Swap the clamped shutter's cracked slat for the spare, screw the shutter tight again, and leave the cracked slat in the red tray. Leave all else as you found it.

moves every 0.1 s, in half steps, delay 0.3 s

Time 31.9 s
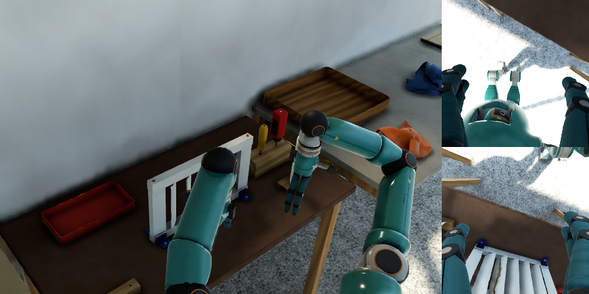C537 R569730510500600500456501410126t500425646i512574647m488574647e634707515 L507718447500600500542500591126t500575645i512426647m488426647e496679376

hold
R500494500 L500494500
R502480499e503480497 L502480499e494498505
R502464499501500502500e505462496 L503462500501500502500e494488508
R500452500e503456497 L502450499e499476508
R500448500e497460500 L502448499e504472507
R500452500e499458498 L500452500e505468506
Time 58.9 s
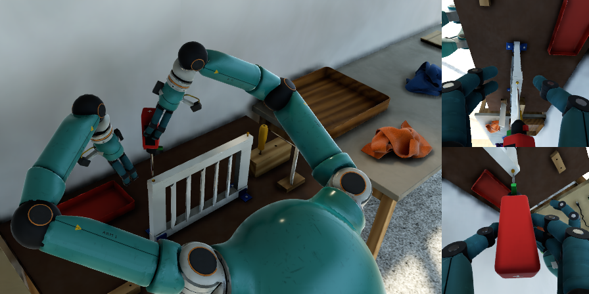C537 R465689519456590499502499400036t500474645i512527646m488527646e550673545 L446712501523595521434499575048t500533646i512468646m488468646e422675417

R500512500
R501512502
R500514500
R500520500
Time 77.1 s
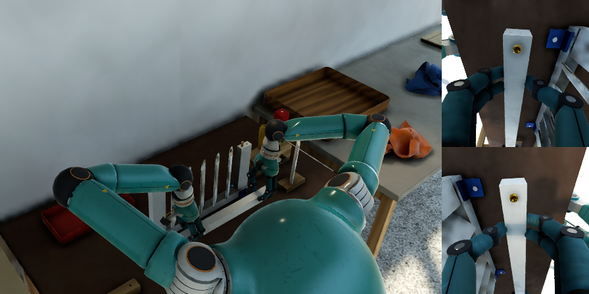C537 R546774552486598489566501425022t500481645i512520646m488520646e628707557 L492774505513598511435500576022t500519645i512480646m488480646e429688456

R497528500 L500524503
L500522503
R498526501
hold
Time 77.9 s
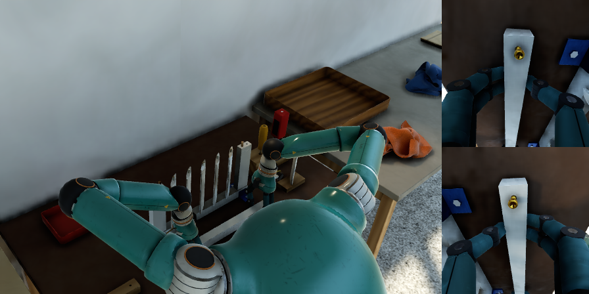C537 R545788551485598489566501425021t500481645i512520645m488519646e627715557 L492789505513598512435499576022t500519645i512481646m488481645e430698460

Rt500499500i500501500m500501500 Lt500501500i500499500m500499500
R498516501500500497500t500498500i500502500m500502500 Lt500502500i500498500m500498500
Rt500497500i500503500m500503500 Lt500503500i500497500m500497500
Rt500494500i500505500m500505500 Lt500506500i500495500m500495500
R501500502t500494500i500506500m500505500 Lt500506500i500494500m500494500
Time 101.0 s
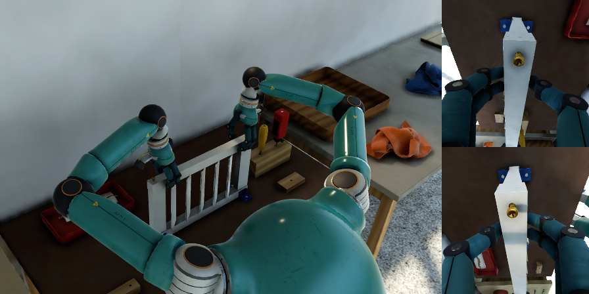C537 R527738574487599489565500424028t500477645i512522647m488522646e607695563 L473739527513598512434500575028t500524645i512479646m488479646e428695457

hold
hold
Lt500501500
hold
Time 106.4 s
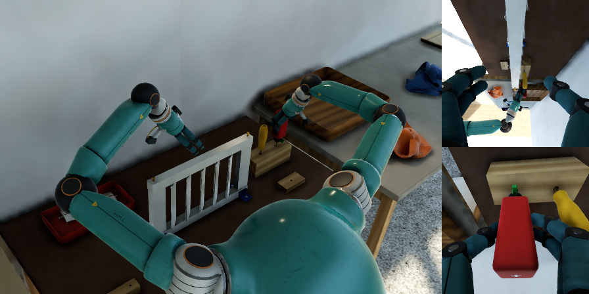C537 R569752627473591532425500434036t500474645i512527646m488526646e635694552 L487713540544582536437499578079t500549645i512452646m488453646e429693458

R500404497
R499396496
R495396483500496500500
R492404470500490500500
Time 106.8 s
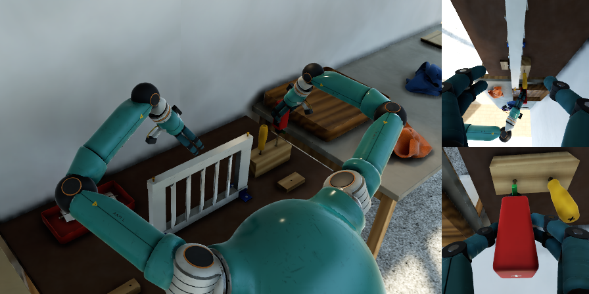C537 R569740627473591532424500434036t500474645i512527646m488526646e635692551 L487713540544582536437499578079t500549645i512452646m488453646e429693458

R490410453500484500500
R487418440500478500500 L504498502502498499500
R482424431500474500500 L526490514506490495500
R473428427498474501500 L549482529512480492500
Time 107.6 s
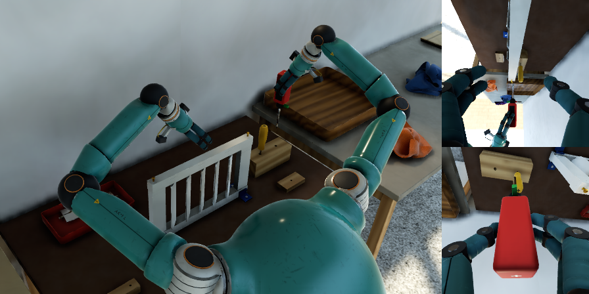C537 R563702607466591525442500419036t500474645i512527646m488526646e634684549 L495710545543578546429498571079t500549645i512452646m488453646e430692459

R426460434500476500500 L597460559525462483500
R425460436498474501500 L597462559525462483500
R437466446498478501500 L580466549521468487500
R453474459500484500500 L560474538515476490500
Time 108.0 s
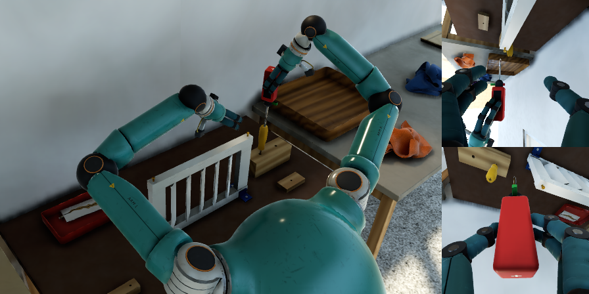C537 R549691592462591518458501409036t500474645i512527646m488526646e628680552 L515701558535563569412496548079t500549645i512452646m488453646e439686469

R475484477 L534486521510486494500
L511496506
R499498498
hold
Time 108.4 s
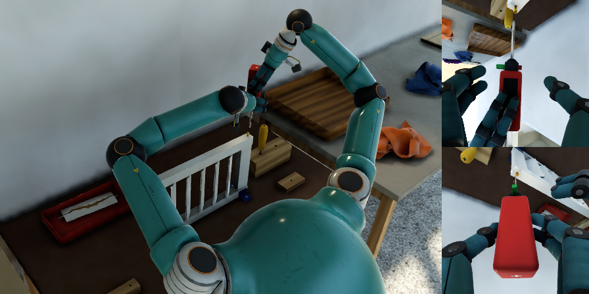C537 R537685581460591512472500404036t500474645i512527646m488526646e617678555 L531694568525551583404500529079t500549645i512452646m488453646e454681480

L500502503
L504518520
L509534537e516516515
R501498502 L511542546
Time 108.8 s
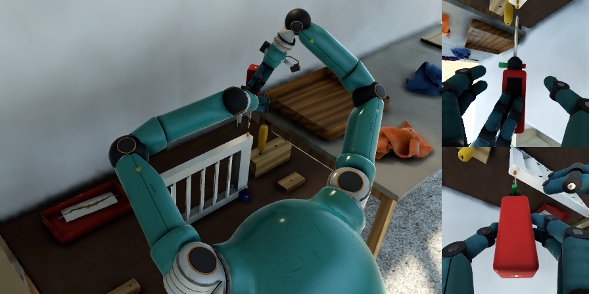C537 R536685581460591512472500404036t500474645i512527646m488526646e617677555 L531694569524550584404500528079t500549645i512452646m488453646e456681481

L510536542
L498524525
L484506512
L478500506
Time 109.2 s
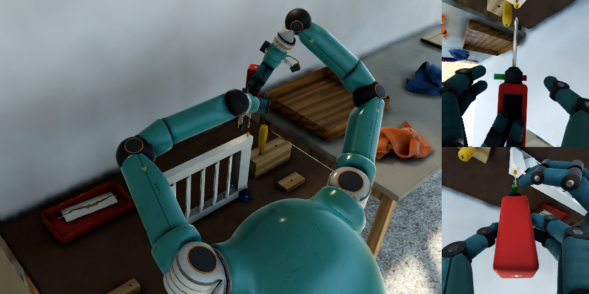C537 R536685581460591512472500404036t500474645i512527646m488526646e617677555 L533701576524550583404500528079t500549645i512452646m488453646e459684484

L480500504
R502498499500498500500 L481498506
L481498506
L487498503m500505500
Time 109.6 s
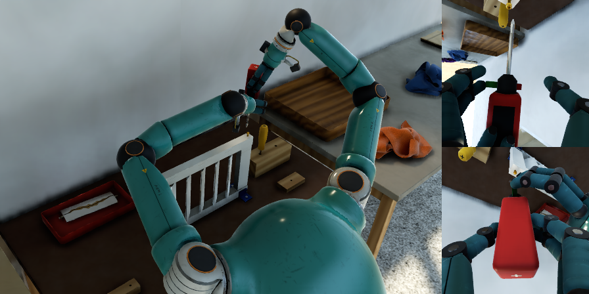C537 R536685581460591512472500404036t500474645i512527647m488526646e617677555 L531703579524550583404499528081t500549645i512452646m488450646e459687485

L497498500499498498500m500507500
L522500494
L540500488m500506500
L532500491m500504501
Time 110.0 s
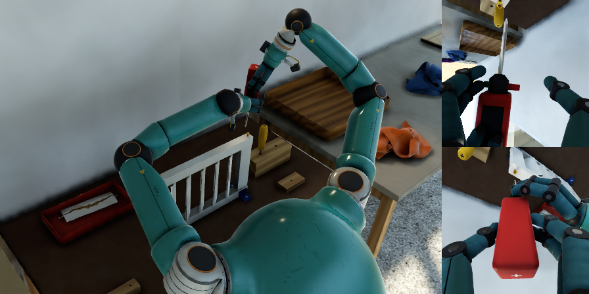C537 R536685581459591512473500404036t500474645i512526647m488526646e617677555 L528703580524550583404499528081t500549645i512452646m488449646e458687484

R500498500 Lm500500501
Lm500498500
L499500498m500498500
R502500499 L500498494t500496500i500505500m500504500
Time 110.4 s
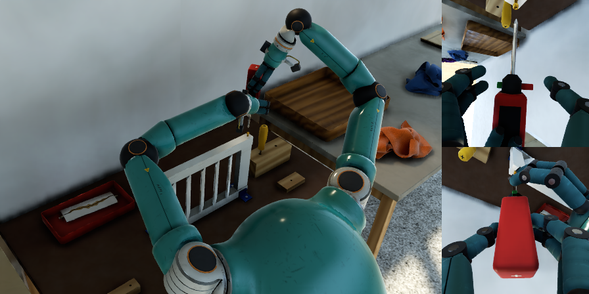C537 R537685581460591512473500404036t500474645i512526647m488526646e617677555 L534703579523550583404500527079t500549645i512452646m488454646e461687485

R503508497 L495484473t500488500i500512500m500512500e481484485
R502514496 L483470448i500512500e465476472
R502516496 L468464427498502501500t500489500i500511500m500511500e452470460
R500512497 L453468413494506505500t500497500i500503500m500503500
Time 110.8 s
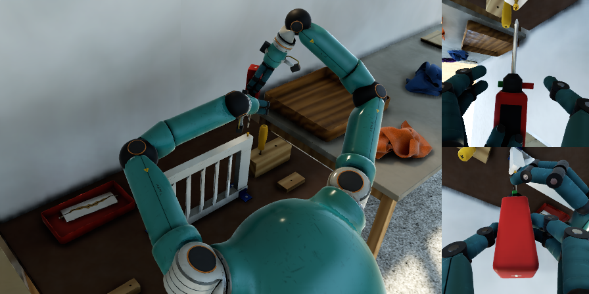C537 R537685581460591512473500404036t500474645i512526647m488526646e617677555 L533703578524550583404500527076t500547645i512454646m488455647e461687485

R500512500 L432490416487512509500t500487498i500510499m500510499
R500508500 L416504422481516512500t500497500i500502500m500503500
R500512500 L406518426478518514500t500487498i500511498m500511498
R500514500 L404520427478520514500t500504501i500498500m500498500e433508423
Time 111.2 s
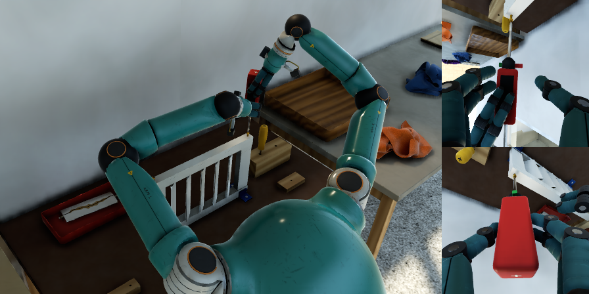C537 R537689581460591512473500404036t500474645i512526647m488526646e619679555 L525696561525553581405498530054t500536645i512465646m488466647e450681477

R500520500 L403520429478520514500t500504501e438508421
R498526501 L403520429478520514500i500495501e448510423
R500526503 L404524430477520513500e455514428
R500526506 L402522431477518513500e463514431
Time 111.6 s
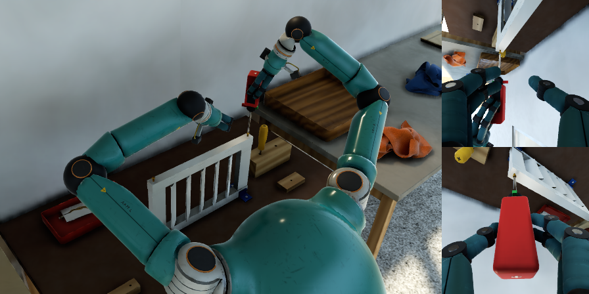C537 R537690580459590512473501404036t500474645i512526646m488526646e620679555 L504699545529567569410495543040t500529645i512471646m488472646e434682461

L404520433476518515500e470510436
R498526504 L404520433478520514500e480508438
L402520431478520514500e480506435
R498526504 L402522431477518513500
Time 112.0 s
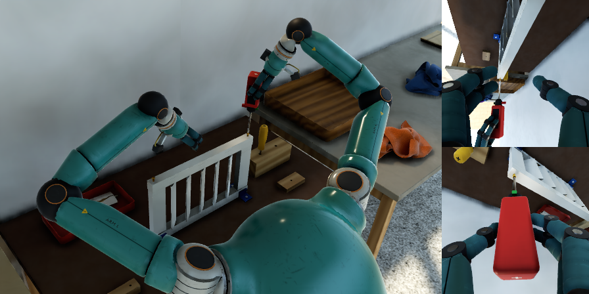C537 R537690580458590512473501404036t500474644i512526646m488526646e621680555 L483704528530579553417494555048t500533645i512468646m488468646e424685444

L404518430478518514500
R498526504 L407522433478518514500
R498526504 L420516442481516512500
R498528504 L439514458484512509500
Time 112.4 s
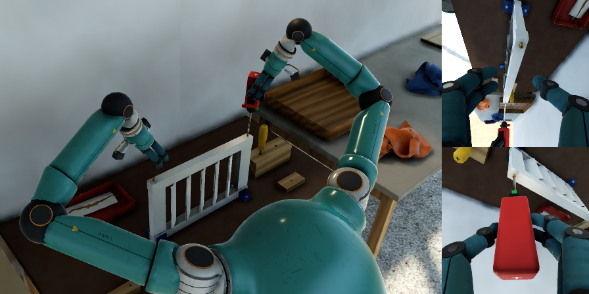C537 R537691580458590512473501404035t500474644i512526646m488526646e621680555 L462709512528589536426496567048t500533645i512468646m488468646e420686430

L466508479490508506500
R500526506
R500526506
R500526506 L500500503
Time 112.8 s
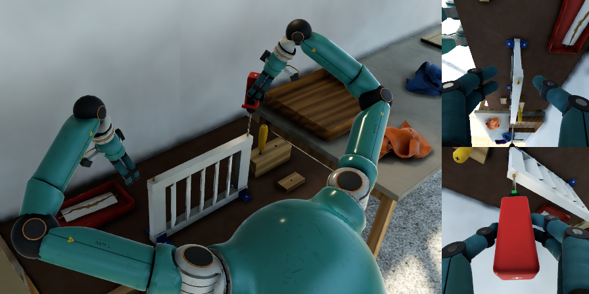C537 R537691580458590513473501404035t500474644i512526646m488526646e622680554 L447712500524595522434499575048t500533645i512468646m488468646e419687422

R498526504
R498526504
R498528504
hold
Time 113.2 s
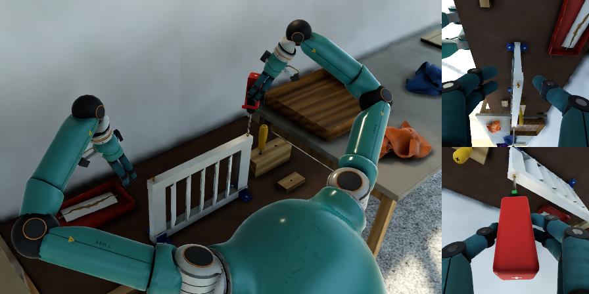C537 R537692580458590512473501404036t500474644i512526646m488526646e622680554 L446712500523595521435499576048t500533645i512468646m488468646e419687422

hold
R498526504
R498526504
hold
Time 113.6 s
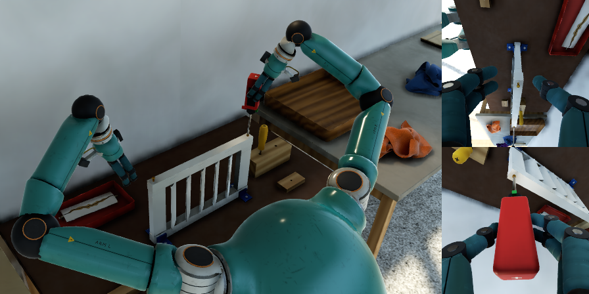C537 R537692580458590512473501404036t500474644i512526646m488526646e622680554 L446712500523595521435499576048t500533645i512468646m488468646e419687421

hold
hold
hold
hold
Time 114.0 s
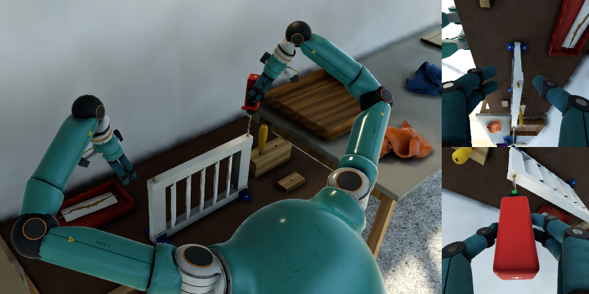C537 R537693580458590512473501404036t500474644i512526646m488526646e622680554 L446712500523595521435499576048t500533645i512468646m488468646e419687422

hold
hold
L500502506
hold
hold
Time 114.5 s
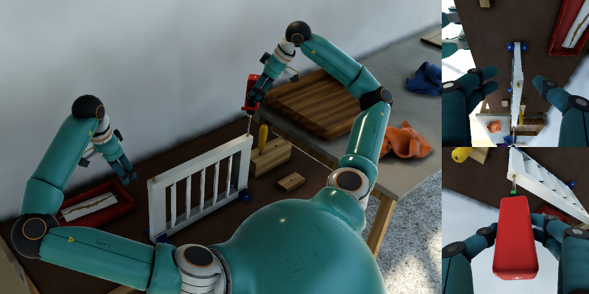C537 R537693580458590512475501403036t500473644i512525646m488527646e622680554 L446712500523595521435499576048t500533645i512468646m488468646e419687422

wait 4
R500514506497502497500
R500506506497498497500
R500504506497494497500
R500502506499492498500
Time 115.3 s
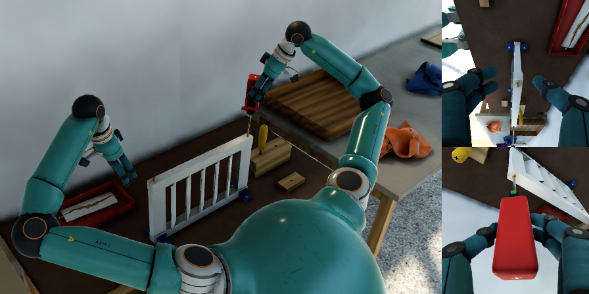C537 R537693580458590512475501403036t500473644i512525646m488526645e622680554 L446712500523595521435499576048t500533645i512468646m488468646e419687422

R500496503500494500500
R498492501
R500490500
hold
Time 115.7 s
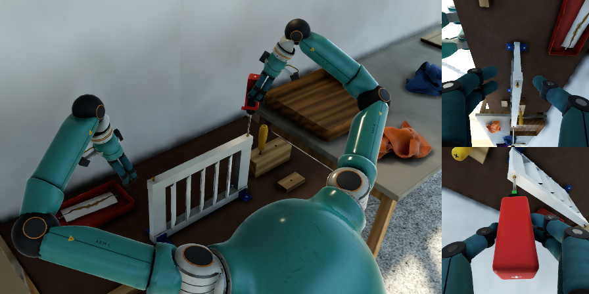C537 R537692580459591508481500402036t500473644i512526646m488526646e621680555 L446712501523595521435499576048t500533645i512468646m488468646e419687422

hold
hold
R500488500
R497474497
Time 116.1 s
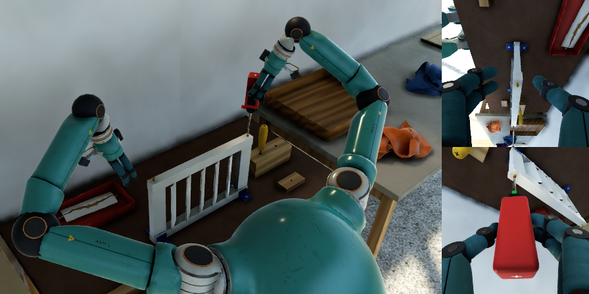C537 R537691581459591508482500402036t500473644i512526646m488526646e620680555 L446712501523595521435499576048t500533645i512468646m488468646e419687422

R479472482500498500500
R458478465
R439486449500496500500
R426494437498494501500
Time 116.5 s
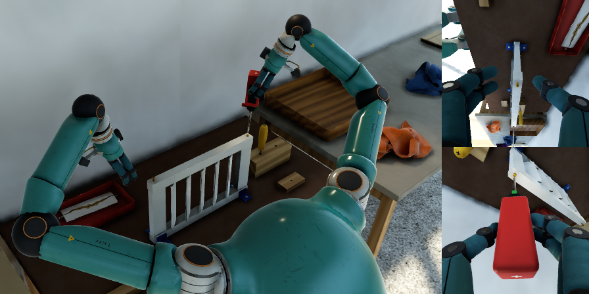C537 R537689580459591508482501402036t500473644i512526646m488526646e619679555 L446712501523595521435499576048t500533645i512468646m488468646e419687422

R422498433498494501500
R422498433500492500500e439482503
R422498433500492500500 L500500500
R419496432500494500500
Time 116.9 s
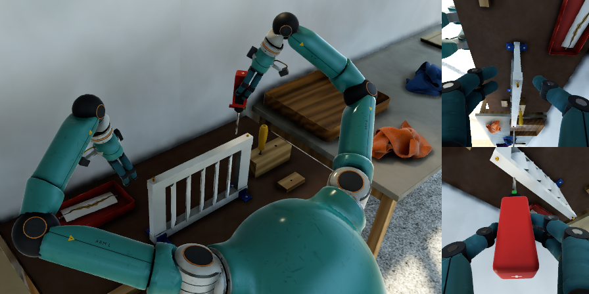C537 R524685570458591506485500401036t500473644i512526646m488526646e609677557 L446712501523595520435499576048t500533645i512468646m488468646e419687422

R421496434498494501500
R422498433498494501500
R422496433500494500500
R422496433500494500500
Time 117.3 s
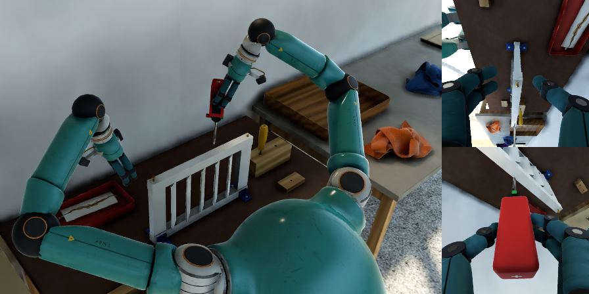C537 R507685555458591505490501400036t500473644i512526646m488526646e594673558 L446712501523595520435499576048t500533645i512468646m488468646e419687422

R422496433500494503500
R422498433500494503500
R422498433500494500500
R423496434500494500500
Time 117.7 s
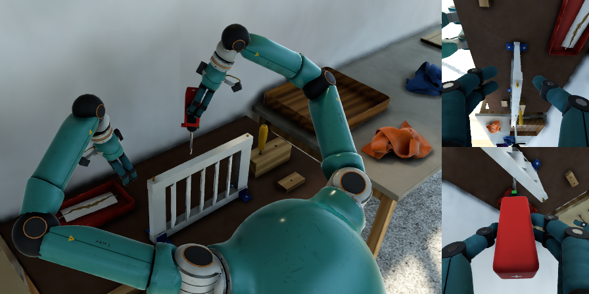C537 R490685540458591502495500400036t500473644i512526646m488526646e577670555 L446712501523595520435499576048t500533645i512468646m488468646e419687422

R436496445500494503500
R452498457500496503500
R476498479500498500500
hold
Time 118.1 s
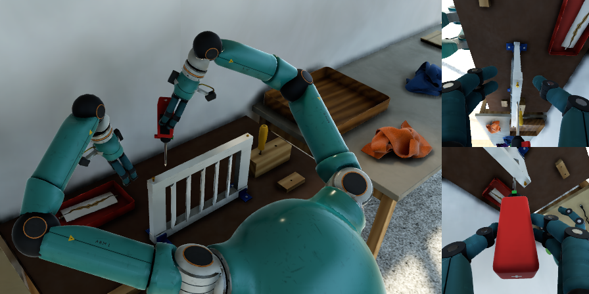C537 R472685526458591500499500400036t500473644i512526646m488526646e559667547 L446712501523595520435499576048t500533645i512468646m488468646e419687422

R500498500
hold
R500500500
R504508499
